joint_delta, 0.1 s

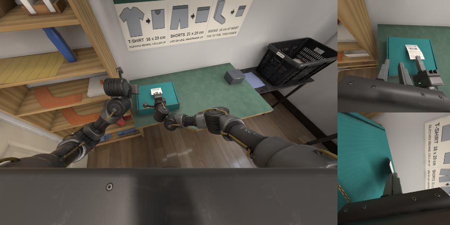R joints 52 -2 -107 66 46 -55 -30, 650 82 121, 95 19 -26, 26 5 96, 0. L joints 32 21 -44 120 48 -103 -1, 578 206 229, 64 -1 -77, -2 -100 -1, 24. Torso joints 830. Base. Head 0 57. Camera 120 0 712, 54 0 -84, 0 -100 0

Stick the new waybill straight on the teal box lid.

R491502507500487501504502 B500500500
